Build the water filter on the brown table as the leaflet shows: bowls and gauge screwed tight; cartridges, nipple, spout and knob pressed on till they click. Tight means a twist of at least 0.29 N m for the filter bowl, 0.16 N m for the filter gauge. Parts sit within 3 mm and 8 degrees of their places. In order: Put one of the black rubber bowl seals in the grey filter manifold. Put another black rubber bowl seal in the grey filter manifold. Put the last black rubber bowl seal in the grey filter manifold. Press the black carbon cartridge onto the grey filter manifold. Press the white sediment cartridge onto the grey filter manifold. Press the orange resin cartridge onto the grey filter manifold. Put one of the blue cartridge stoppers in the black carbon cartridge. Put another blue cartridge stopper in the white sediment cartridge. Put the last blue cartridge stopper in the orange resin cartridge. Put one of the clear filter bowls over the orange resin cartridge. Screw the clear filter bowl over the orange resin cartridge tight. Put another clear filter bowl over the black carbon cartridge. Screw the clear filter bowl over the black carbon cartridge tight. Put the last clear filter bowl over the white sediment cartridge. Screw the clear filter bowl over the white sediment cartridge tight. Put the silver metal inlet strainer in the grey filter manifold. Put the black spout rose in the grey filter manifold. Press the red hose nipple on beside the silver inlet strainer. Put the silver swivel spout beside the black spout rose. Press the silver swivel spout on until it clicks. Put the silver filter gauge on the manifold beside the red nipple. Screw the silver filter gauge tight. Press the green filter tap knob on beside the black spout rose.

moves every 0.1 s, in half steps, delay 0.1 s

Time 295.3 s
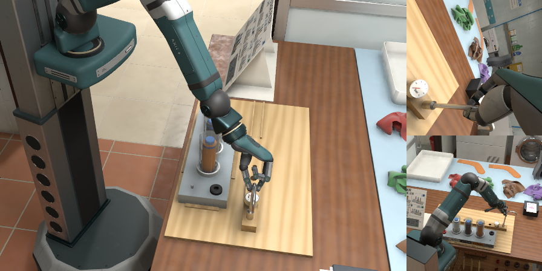C542 R537736460497588452599495485000t515535624i516555626m506543570e465623523

R500490500m500500497
R500480500
R500472500m500500497
R500468500
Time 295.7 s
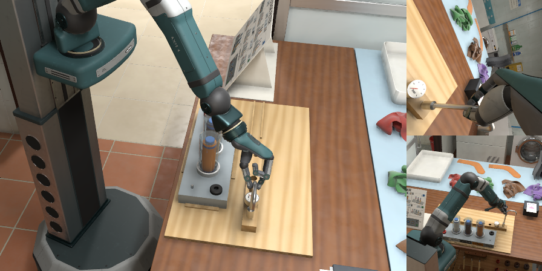C542 R538733460497588452599495485000t515535624i516555626m506543567e464622524

R500468500
R500466500m500501498
R495458504
R489450510499498502500
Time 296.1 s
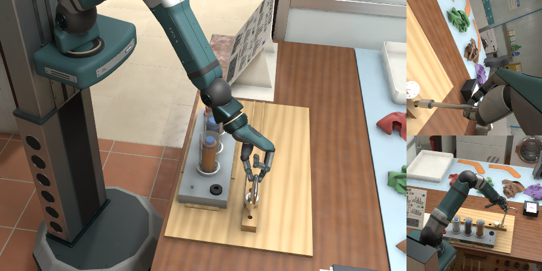C542 R537726460497588452599495485000t515535624i516555626m507544565e462618526

R471452529496496500500t502511497m500501498
R453466549493494500500
R441486561492492502500
R438508566492490502500
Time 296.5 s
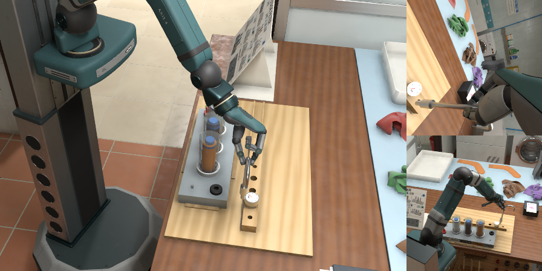C542 R531717468499586449599495489000t515535624i516555626m507545563e456609532

R439520564490490501500
R444522560491492499500
R453518549495494501500
R465514535496496502500
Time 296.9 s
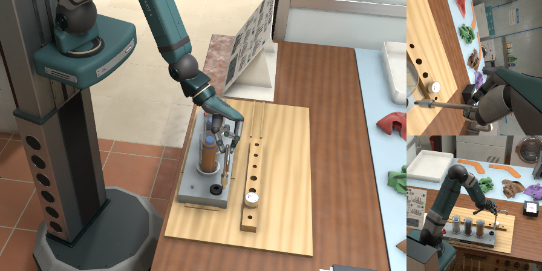C542 R519721480502582443600494496000t515535624i516555626m507545562e450604537

R480508518497498501500
hold
hold
hold
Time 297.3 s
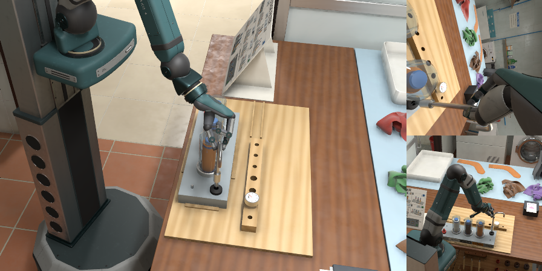C542 R515722484503582442600495498000t515535624i516555626m507545562e449602538

R500502500
R500506500
R498508499
R498506499
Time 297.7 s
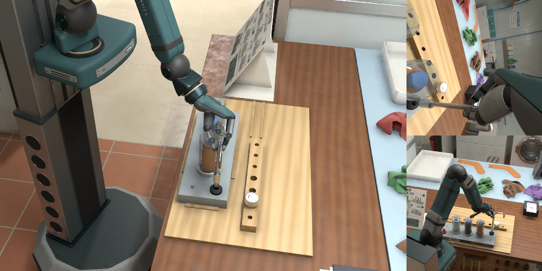C542 R515723484503582442600495497000t515535624i516555626m507545562e450603538

R500506500
R500508500
R500510500
R502510501
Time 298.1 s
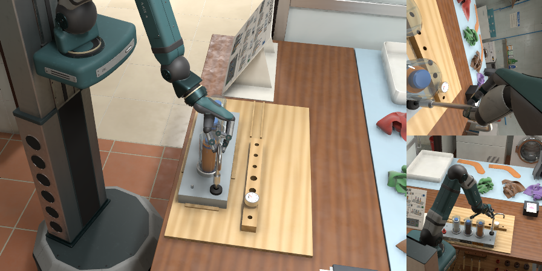C542 R515725484503582442600495497000t515535624i516555626m507545562e451604537

R502510501
R502508501
R500508500
R500508500
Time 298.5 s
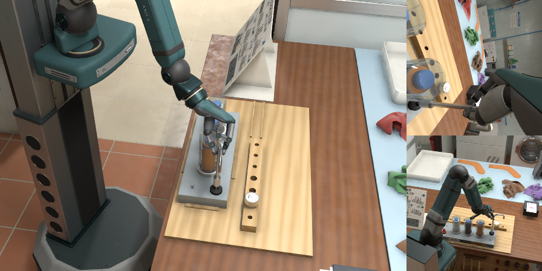C542 R515727484503582442600495498000t515535624i516555626m507545562e452605536

R498510499
R500506500505504499500
R501504498512508500500
R501502498514510499500
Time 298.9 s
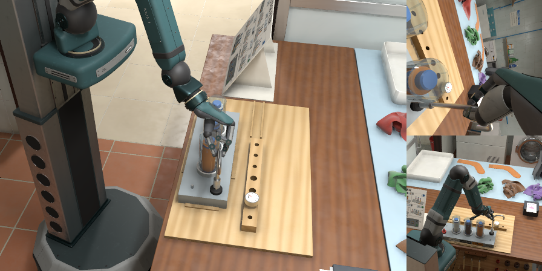C542 R515728484502583444600494495000t515535624i516555626m507545562e453606536

R499502497514512499500
R502502497513512498500
R502502497513510498500
hold
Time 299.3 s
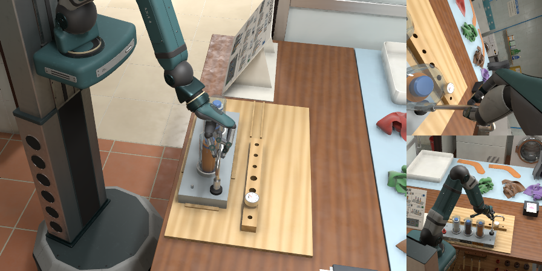C542 R515729484499588453599494487000t515535624i516555626m507545562e453606535

R500500500503502499500
hold
hold
Rt501508498i501492498
R500498500t500502499i500498499
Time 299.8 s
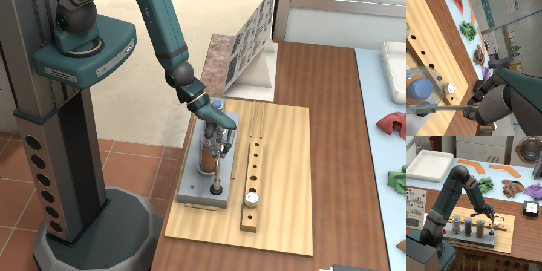C542 R515729484498589455599495485000t515535624i516555626m507545562e453606535

R500496500t500499500i500501500
R500492500t500496500i500503500
R500474500t500495500i499506500m500500501
R500452500t500493500i499509499m500500502
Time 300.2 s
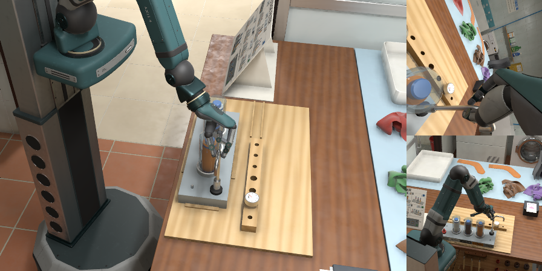C542 R515728484498589455599495485004t515532624i516557626m507545562e452605535

R497440494t500496500i499507500m500498507
R496440484497500501500t501500500m500497506
R495462469494500503500t500502500i500501500m500499507
R493484461491498504500
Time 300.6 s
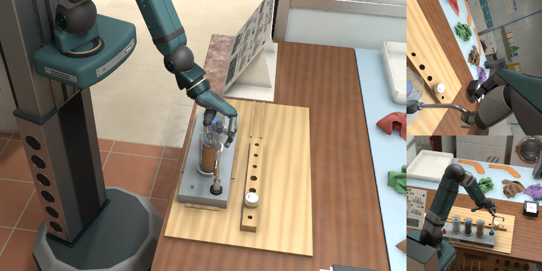C542 R515716481498588453599494485011t515528624i515565626m507543569e446600540

R494498471m500501504
hold
Rm500500502
hold
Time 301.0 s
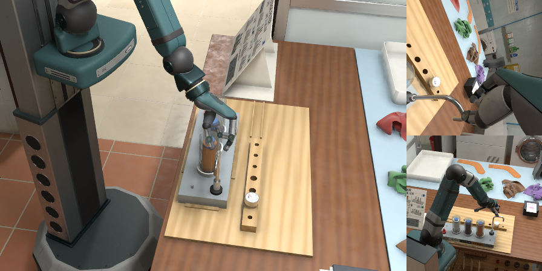C542 R514716477497587450599496486010t515529624i515565625m507544573e445600539

hold
hold
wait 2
R500502500
hold
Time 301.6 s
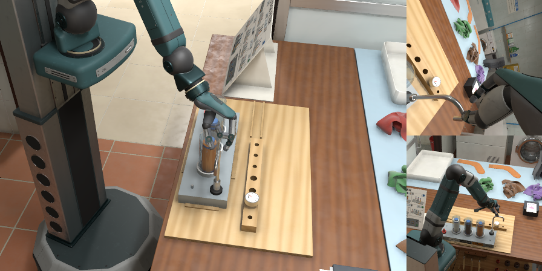C542 R514716477497587450599496486010t515529624i515565625m507543574e445600539

hold
hold
Rt500505500i500495500
R498502499
R498504499t500505500i500495500
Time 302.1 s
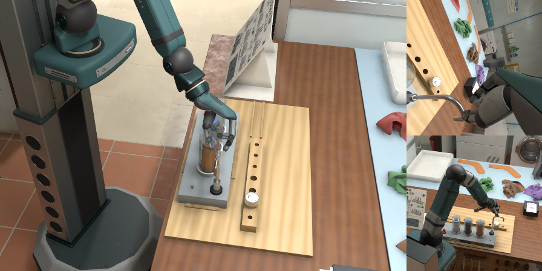C542 R514716477497587450599496486007t515531624i515563625m507543574e445600539

R500506500t500505500i501495500
Rt500504500i501495500
R501504498t500505500i501495500
R501504498t500505500i501495500
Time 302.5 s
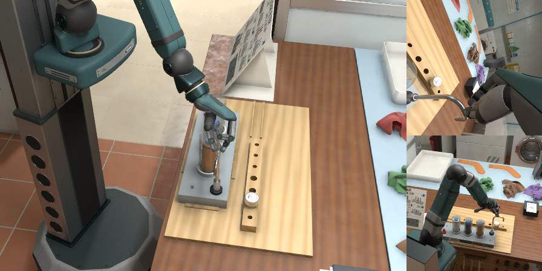C542 R514717477497587450599496486000t515537625i516556626m507543574e446601538

R500504500t500505500i501495500
R500506500t500504499i500496499
R498510499t501516494i502483493m500500498
R498512499t502521491i504479490m500500497
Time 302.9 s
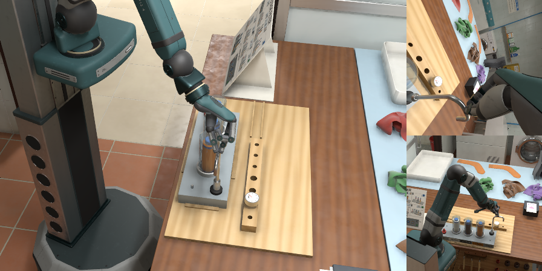C542 R514718477496587450599496486000t515541625i517552626m507543574e446601538

R500512500t501512496i502488496m500500497
R500512500t502514495i503486495m500500497
R500514500t502509497i502491497m500500497
R500518500t502506498i501493497m500500497
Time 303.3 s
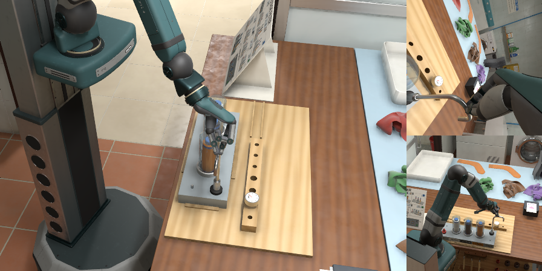C542 R514719476497586450599495486000t514542624i519551626m507544569e447602537

R499522502502500501500m500500499
R499524502m500500501
R499524502m500500502
hold
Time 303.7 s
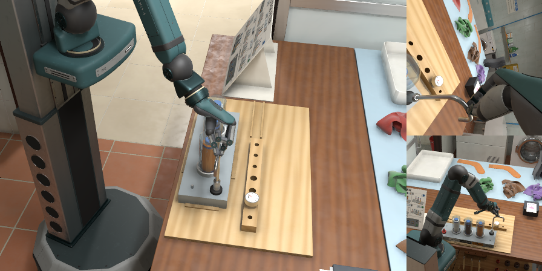C542 R514720476497586450599494486000t512543624i517552625m507543569e448603536

Ri501492498
hold
Rm500500501
R502500501503502502500t504500500i501498499
